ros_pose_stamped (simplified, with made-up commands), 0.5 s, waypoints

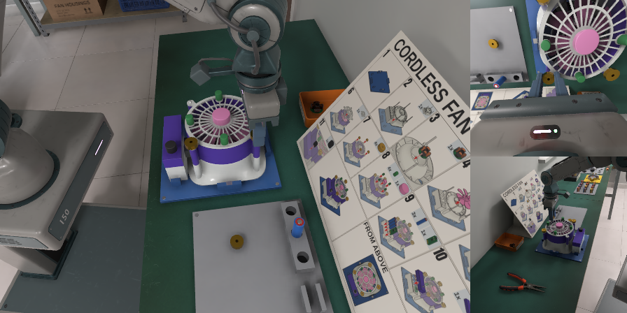R 585 51 120, 0 0 -100, -25 97 0, 22. Camera 605 -335 542, -10 61 -78, 99 10 -5
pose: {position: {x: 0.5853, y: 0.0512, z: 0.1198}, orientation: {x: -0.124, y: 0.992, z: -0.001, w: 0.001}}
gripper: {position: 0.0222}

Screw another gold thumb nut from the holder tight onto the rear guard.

pose: {position: {x: 0.5863, y: 0.0499, z: 0.1234}, orientation: {x: -0.581, y: 0.814, z: -0.004, w: -0.001}}
gripper: {position: 0.0372}
